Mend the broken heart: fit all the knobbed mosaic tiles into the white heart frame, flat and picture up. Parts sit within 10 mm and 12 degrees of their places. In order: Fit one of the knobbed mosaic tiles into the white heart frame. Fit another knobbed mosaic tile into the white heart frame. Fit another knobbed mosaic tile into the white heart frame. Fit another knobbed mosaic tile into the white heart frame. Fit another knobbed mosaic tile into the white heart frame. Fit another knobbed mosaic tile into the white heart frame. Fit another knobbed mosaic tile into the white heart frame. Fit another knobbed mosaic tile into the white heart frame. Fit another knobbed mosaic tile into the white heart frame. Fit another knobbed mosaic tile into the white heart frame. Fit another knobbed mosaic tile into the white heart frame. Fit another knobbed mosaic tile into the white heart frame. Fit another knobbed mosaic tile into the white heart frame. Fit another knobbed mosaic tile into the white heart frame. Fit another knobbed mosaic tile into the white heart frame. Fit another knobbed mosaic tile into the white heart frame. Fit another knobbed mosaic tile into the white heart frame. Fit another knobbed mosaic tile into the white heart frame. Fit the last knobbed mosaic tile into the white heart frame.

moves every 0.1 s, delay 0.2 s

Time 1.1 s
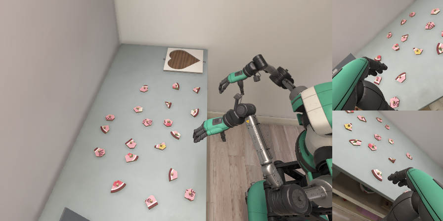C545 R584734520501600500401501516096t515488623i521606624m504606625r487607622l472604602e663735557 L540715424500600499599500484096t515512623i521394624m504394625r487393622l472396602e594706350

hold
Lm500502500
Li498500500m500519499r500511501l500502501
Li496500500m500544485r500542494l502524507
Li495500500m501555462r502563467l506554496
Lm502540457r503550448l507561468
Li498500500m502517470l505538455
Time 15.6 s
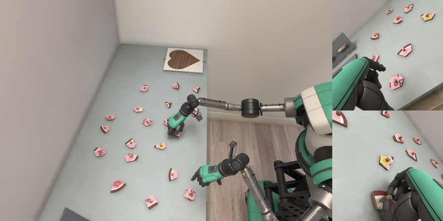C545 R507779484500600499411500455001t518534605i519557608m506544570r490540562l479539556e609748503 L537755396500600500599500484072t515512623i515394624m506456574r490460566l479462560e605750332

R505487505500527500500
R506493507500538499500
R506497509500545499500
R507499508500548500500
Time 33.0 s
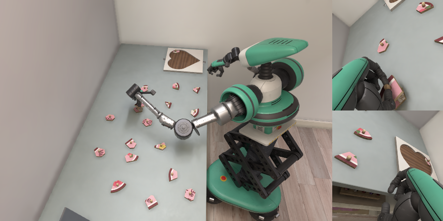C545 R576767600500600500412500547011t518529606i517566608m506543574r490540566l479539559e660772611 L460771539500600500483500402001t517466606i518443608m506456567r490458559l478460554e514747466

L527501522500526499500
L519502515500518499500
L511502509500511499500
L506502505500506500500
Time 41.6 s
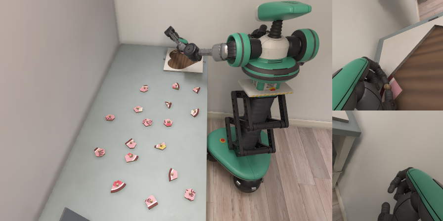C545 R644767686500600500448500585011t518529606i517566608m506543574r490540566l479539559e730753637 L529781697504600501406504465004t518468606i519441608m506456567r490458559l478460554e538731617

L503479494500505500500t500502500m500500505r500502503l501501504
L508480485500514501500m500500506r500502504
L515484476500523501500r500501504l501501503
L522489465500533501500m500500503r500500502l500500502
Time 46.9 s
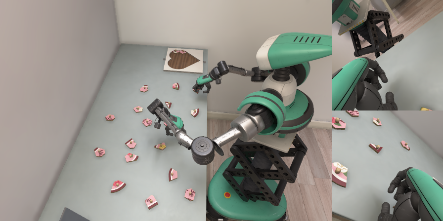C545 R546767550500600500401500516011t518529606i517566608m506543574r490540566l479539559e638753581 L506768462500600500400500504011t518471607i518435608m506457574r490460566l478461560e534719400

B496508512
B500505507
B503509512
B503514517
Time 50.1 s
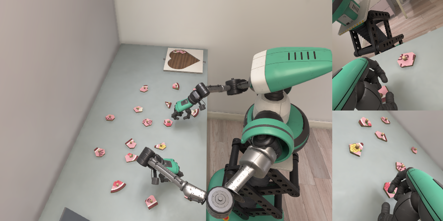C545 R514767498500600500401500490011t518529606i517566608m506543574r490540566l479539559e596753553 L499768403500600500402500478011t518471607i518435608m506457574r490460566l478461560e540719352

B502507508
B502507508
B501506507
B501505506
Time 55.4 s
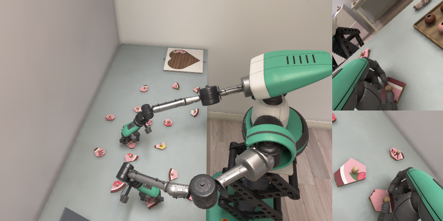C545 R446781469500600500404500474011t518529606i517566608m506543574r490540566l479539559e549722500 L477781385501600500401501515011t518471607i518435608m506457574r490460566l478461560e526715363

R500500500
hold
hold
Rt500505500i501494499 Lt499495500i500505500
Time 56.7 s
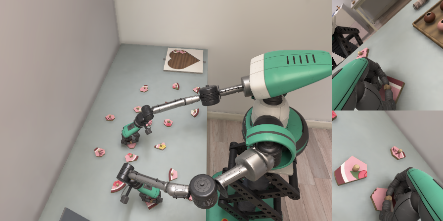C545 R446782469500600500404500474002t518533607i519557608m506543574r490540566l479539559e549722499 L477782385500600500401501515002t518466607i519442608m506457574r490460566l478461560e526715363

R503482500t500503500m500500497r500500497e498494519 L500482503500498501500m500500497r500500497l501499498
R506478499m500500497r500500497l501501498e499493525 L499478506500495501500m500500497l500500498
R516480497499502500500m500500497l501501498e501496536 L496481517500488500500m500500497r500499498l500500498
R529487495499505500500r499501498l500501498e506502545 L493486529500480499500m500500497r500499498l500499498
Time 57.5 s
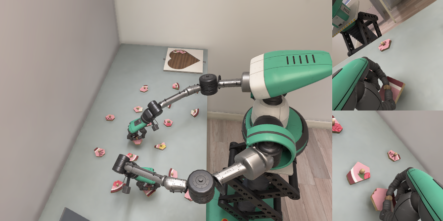C545 R461771466499600500402499482001t517534606i518557608m507543567r490541560l478541554e552721526 L473771401500600499402500478001t517466606i518443608m507456566r490459560l478459554e523713370

R553499490500509499500 L486500555501461500500e497501510
R551499490500509499500e510511513 L486500555500461501500
R547499491500508499500e508512509 L486499555500461501500
R541500492500506499500e506509506 L486500555501461501500
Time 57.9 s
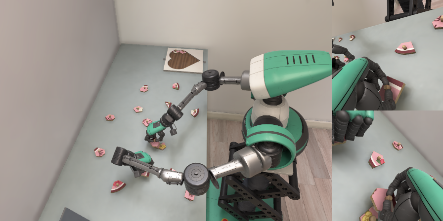C545 R481771463500600500400500493001t517534606i518557608m507543567r490541560l478541554e556723534 L468771422501600499426500433001t517466606i518443608m507457566r490459560l478459554e521714375

R529499494500505499500e503504503 L485500555501462501500
R519499496 L486500555501462501500
R509500498500502500500 L486500555501461501500
R502499499500501500500 L486499555501461501500
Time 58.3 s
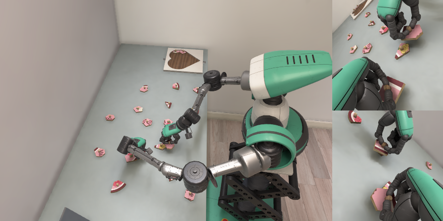C545 R499771459500600500400500504001t517534606i518557608m507543567r490541560l478541554e559727537 L462771446501600499475499403001t517466606i518443608m507457566r490459560l478459554e520715378

L487500550500465501500e495490522
R500499500 L489500543500470502500e495488525
L492502533501477502500e496491522
L495503523501484501500
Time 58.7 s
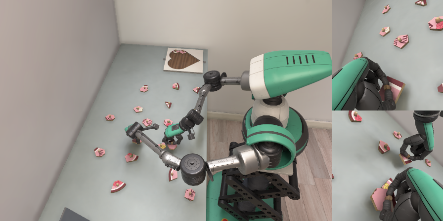C545 R501771459500600500400500505001t517534606i518557608m507543567r490541560l478541554e559727537 L455771471502600499536499407001t517466606i518443608m507457566r490459560l478459554e518712389

L496503512500491501500
L498502506500495501500
L500501503500498501500
L501500501
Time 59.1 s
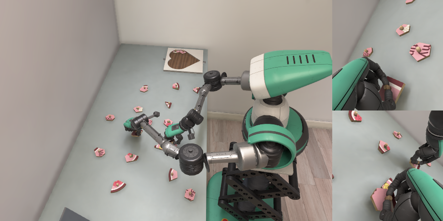C545 R501771459500600500400500505001t517534606i518557608m507543567r490541560l478541554e559727537 L453772480501600500555500416001t517466606i518443608m507457566r490459560l478459554e517710394

hold
hold
B500497498
B501488491
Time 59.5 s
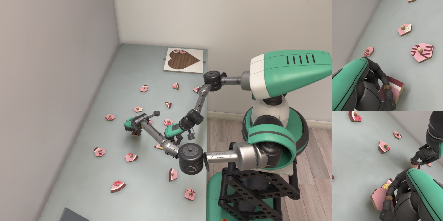C545 R501771459500600500400500505001t517534606i518557608m507543567r490541560l478541554e559727537 L453773480500600500555500417001t517466606i518443608m507457566r490459560l478459554e517710395

B503475481
B504462472
B504452464
B504445458
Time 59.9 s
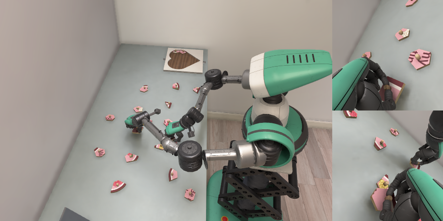C545 R503771469500600501400500509001t518534606i518557608m507543567r490541560l478541554e566727549 L456772493500600501552501415001t517466606i518443608m507457566r490459560l478459554e516710409

B504440455
B504439454
B504440454
B504444457
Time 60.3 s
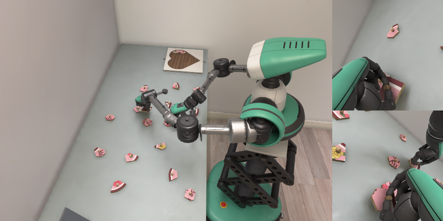C545 R512771509500600500402500522001t517534606i518557608m507543567r490541560l478541554e586727581 L469773539501600500541500409001t517466606i518443608m507457566r490459560l478459554e518710448

L500499499 B504451463
B504461470
B503473479
B501486489
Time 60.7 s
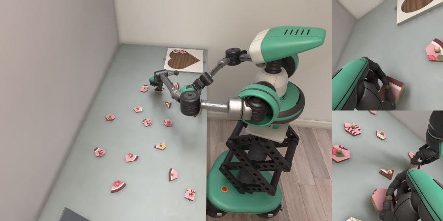C545 R525771542500600499405500532001t517534606i518557608m507543567r490541560l478541554e602727600 L485773576500600500530500405001t517466606i518443608m507457566r490459560l478459554e522710475

B502493494
B507490490
B514479481
B520467471
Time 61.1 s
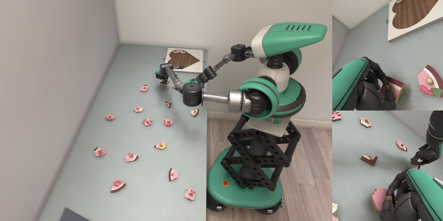C545 R531771554500600500407500537001t517534606i518557608m507543567r490541560l478541554e611727611 L492772590500600500526500403001t517466606i518443608m507457566r490459560l478459554e525710490

B525457462
Li501504497m500499500r500499499 B529451457
B531447454
B531447453
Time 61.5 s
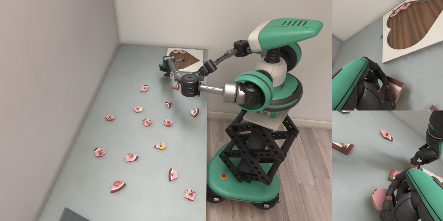C545 R537771582500600500411500546001t517534606i518557608m507543567r490541560l478541554e624727633 L502773622501600500516500401001t517466606i518443608m507456566r490459560l478459554e525710523

B529449454
B527454458
B523460464
B518469472
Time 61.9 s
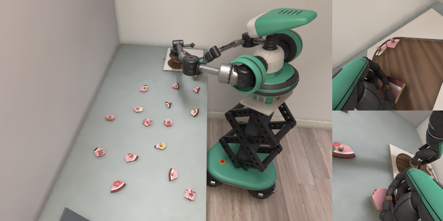C545 R552771622500600500418500558001t517534606i518557608m507543567r490541560l478541554e645727659 L523773667501600500502500400002t517466606i519444608m507456566r490458559l478459554e531710564

B512480482
B506492492
hold
hold
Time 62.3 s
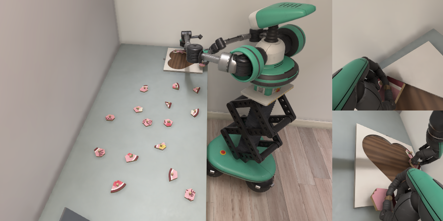C545 R562771643500600499423500564001t517534606i518557608m507543567r490541560l478541554e655727670 L536773689500600499495499400002t517466606i519444608m507456566r490458559l478459554e536710581

hold
hold
hold
hold
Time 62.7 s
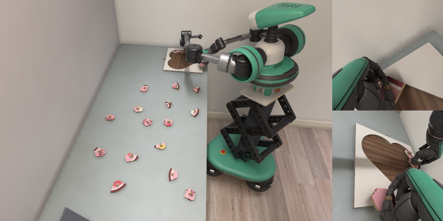C545 R561771641500600500423500564001t517534606i518557608m507543567r490541560l478541554e655727669 L535772687501600500495500400002t517466606i519444608m507456566r490458559l478459554e536710581

hold
hold
hold
L499507498503497501500
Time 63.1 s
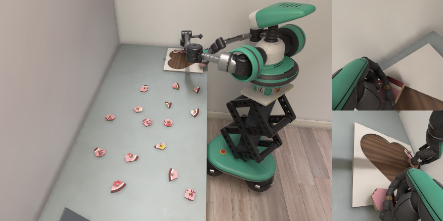C545 R561771642500600500423500564001t517534606i518557608m507543567r490541560l478541554e655727670 L536773688501600500495500400002t517466606i519444608m507456566r490458559l478459554e536710581

L498514496506495501500
L499514495505497500500
L500509498
L500504500
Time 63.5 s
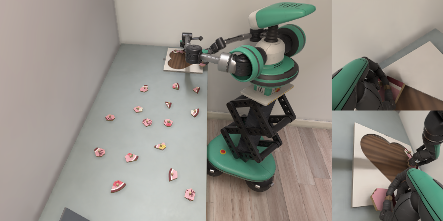C545 R561771642500600500423500564001t517534606i518557608m507543567r490541560l478541554e655727670 L535776687500600505499505400002t517466606i519444608m507456566r490458559l478459554e534712577

hold
hold
hold
L500501499498500501500
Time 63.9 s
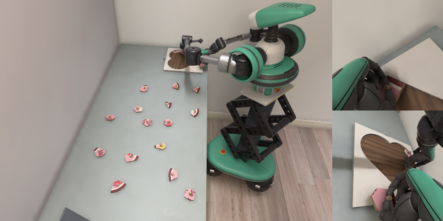C545 R561771642500600500423500564001t517534606i518557608m507543567r490541560l478541554e655727670 L535778687500600506499506400002t517466606i519444608m507456566r490458559l478459554e534713577

L500502500497500502500
Rt502502499m500501499r500501499 L500503500
L500504500
Rt501503499i501496498 L500504501
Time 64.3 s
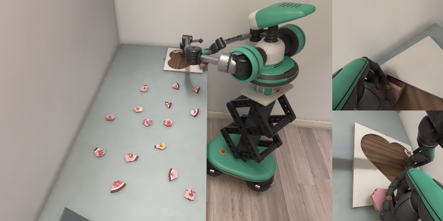C545 R561771642500600500423500564002t518534606i518557608m507544567r490541559l478541554e655727670 L535779687498600504499504400002t517466606i519444608m507456566r490458559l478459554e535713578

L501504502
L501504501
L500504501
hold
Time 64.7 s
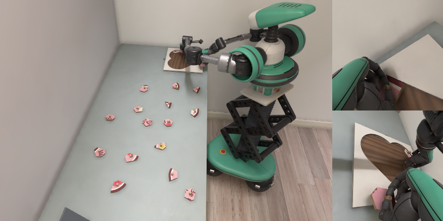C545 R561771642500600500423500564002t519534606i519556608m507544566r490542559l478541554e655727670 L535781687498600504499504400002t517466606i519444607m507456566r490458559l478459554e535714579

hold
hold
L500502500499500501500t500499499i500502499
Lt500499500i500501500
Lt500501500i500499500
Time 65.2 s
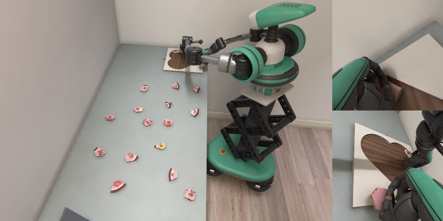C545 R561771642500600500423500564002t519534606i519556608m507544566r490542559l478541554e655727670 L535781687498600504499504400001t517466606i519444607m507456566r490458559l478459554e536714580

L500500500t500502500i500499500
L500496500500500499500t500503501i500498500
L500491500t500503501i500497500
L501484500t500505501i499494500m500500501r500500501l500500501
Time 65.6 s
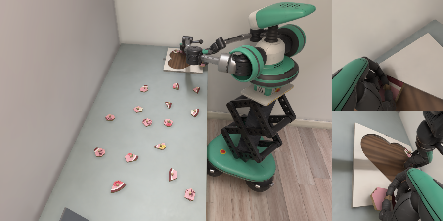C545 R561771642500600500423500564002t519534606i519556608m507544566r490542559l478541554e655727670 L535781687497600503499503400004t517468606i519442607m507456566r490458559l478459554e536714580

L501479499t500502499i499494500m500501504r500500502l500500502
L500480499t500501499m500501505l500500503
L500485500t500499500m500500505r500500502l500500502e498490499
L500492500m500500504r500500502l500500502
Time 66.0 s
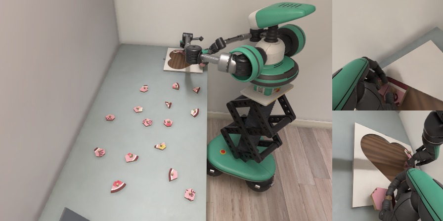C545 R561771642500600500423500564002t519534606i519556608m507544566r490542559l478541554e655727670 L535773687498600503499503400011t517472606i518436607m507457570r490458561l478459556e534711578

hold
L500499500r500500502
Lr500500502l500501501
hold
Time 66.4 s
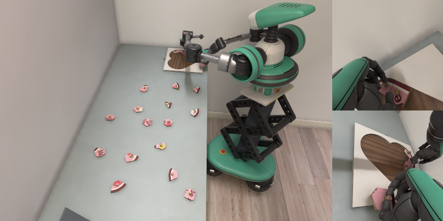C545 R561771642500600500423500564002t519534606i519556608m507544566r490542559l478541554e655728670 L535771687498600503499503400010t517471607i518435607m507457574r490458563l478459557e534709579

Lr500500502
Lr500501501l501500501e501505499
Lr500501501e501515498
Lr500501501l501500501e502522497
Ll500501501e503525498
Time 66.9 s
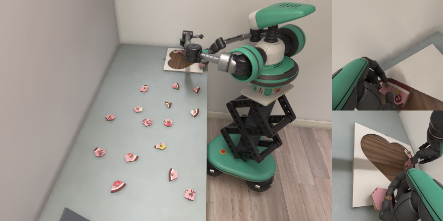C545 R561771642500600500423500564002t519534606i519556608m507544566r490542559l478541554e655727670 L535771688498600503499503400010t517471607i518435607m507457574r490459565l478460559e534711578

L500500500e505524498
Le506525499
Le508524500
Le510523501
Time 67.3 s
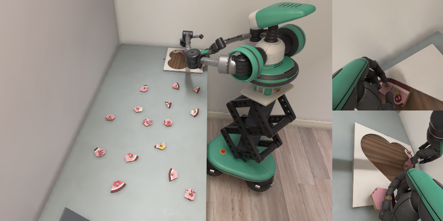C545 R561771642500600500423500564002t519534606i519556608m507544566r490542559l478541554e655727670 L535771687498600503499503400010t517471607i518435607m507457574r490460566l478461560e535720578

Le512522502
Le513522503
Le515522504
L500500500e516521505
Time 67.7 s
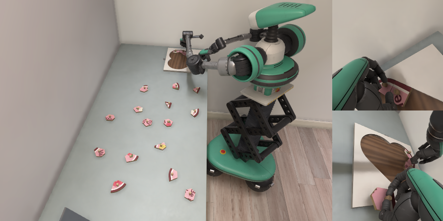C545 R561771642500600500423500564002t519534606i519556608m507544566r490542559l478541554e655727670 L535771687498600503499503400010t517471607i518435607m507457574r490460566l478461560e541732578

Le516517506
L500500499
hold
hold
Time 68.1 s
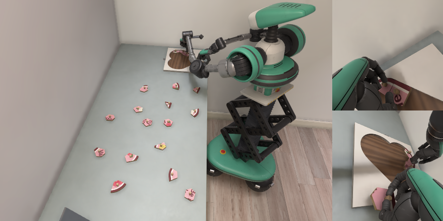C545 R561771642500600500423500564002t519534606i519556608m507544566r490542559l478541554e655727670 L535771687498600503499503400010t517471607i518435607m507457574r490460566l478461560e547739580

hold
L496500492500498500500
L491500483500495500500
L484500471500492500500
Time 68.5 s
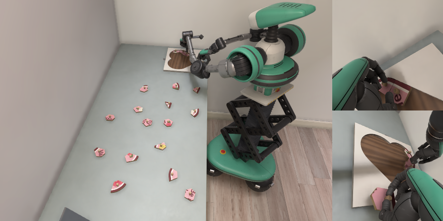C545 R561771642500600500423500564002t519534606i519556608m507544566r490542559l478541554e655727670 L535771687498600503499503400010t517471607i518435607m507457574r490460566l478461560e546740579

L479499461499489500500
L475499453499487500500
L473499449500486499500
Rt499503500 L472500447499485499500
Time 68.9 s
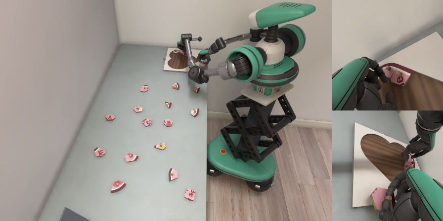C545 R561771642500600500423500564002t519534606i519556608m507544566r490542559l478541554e655727670 L527771673497600503513503401010t517471607i518435607m507457574r490460566l478461560e541744564

L471500446499485500500
L471500446499485500500
L471500446499485499500
L471500447499485499500
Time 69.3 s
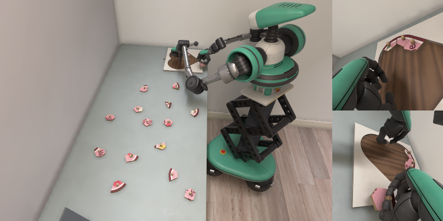C545 R561771642500600500423500564002t518534607i519557608m507544566r490542559l478541554e655727670 L515771650497600502535503406010t517471607i518435607m507457574r490460566l478461560e537746543

R500500501500501500500 L471500447499485499500
R497500507500504500500 L471500447499485499500
R492499515501509500500 L471499447500485499500
R487499526501515500500 L471499447500485500500
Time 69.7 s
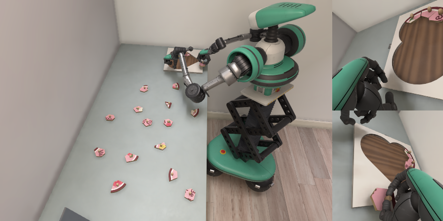C545 R561771642500600500423500564002t518534607i519557608m507544566r490542559l478541554e655727670 L504771629498600501553502415010t517471607i518435607m507457574r490460566l478461560e536744528

R483500535501521500500 L471500447499485500500e506481462
R479500542501525500500 L471500447499485499500e508482466
R477500546502527501500 L471500447499485499500e511486469
R478500543502525501500 L472500447499486500500e514495475
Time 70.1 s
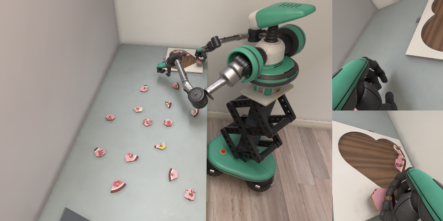C545 R555771655500600501443499582002t518534607i519557608m507544566r490542559l478541554e647727666 L489771603498600501573502432010t517471607i518435607m507457574r490460566l478461560e539734505

R481500537502522500500 L472500447499486500500
R486501528502517500500 L471501446499485499500
R491502519502512500500 L471501446500484499500
R494502511501507500500 L471501446499484500500
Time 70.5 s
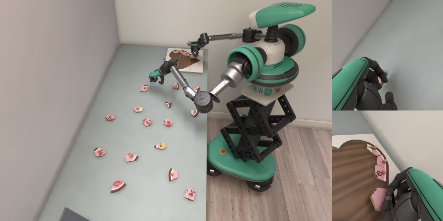C545 R546771672501600503475497597002t518534607i519557608m507544566r490542559l478541554e636724659 L477771580499600500586501449010t517471607i518435607m507457574r490460566l478461560e545734496

R497501506 L471501446499485500500
R499501503500501501500 L472501446499485499500
L473501447500485499500e504500496
L475502452500486500500
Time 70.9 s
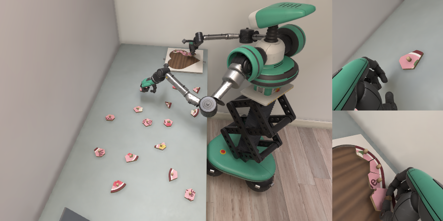C545 R544772677501600504484496599002t518534607i519557608m507544566r490542559l478541554e633724656 L464771557500600500595500470010t517471607i518435607m507457574r490460566l478461560e550737493

R500499500501500500500 L478504458499488500500
L483506469499491500500
L488507479499494500500
L494508487500496500500
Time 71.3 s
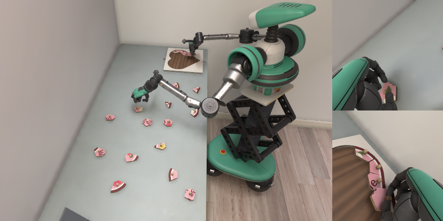C545 R544772677501600504484496599002t518534607i519557608m507544566r490542559l478541554e633724656 L453772537500600500599500489010t517471607i518435607m507457574r490460566l478461560e550737493

L497507493
L499504497
L500502500
Rt501503498
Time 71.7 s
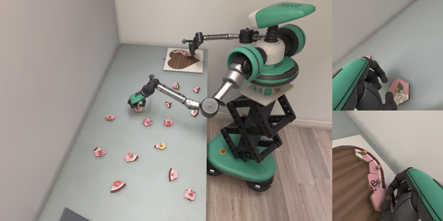C545 R544772677501600504484496599002t518534607i519557608m507544566r490542559l478541554e633724656 L451775532501600500600499494010t517471607i518435607m507457574r490460566l478461560e551738493

hold
hold
hold
hold
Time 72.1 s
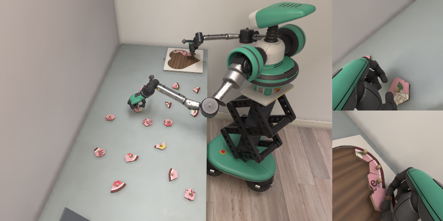C545 R544772677501600504484496599002t518534606i519557608m507544566r490542559l478541554e633724656 L451776532500600500600500494010t517471607i518435607m507457574r490460566l478461560e551738493

L500499501
hold
hold
hold
R499506500499501499500e496495498 L502504502
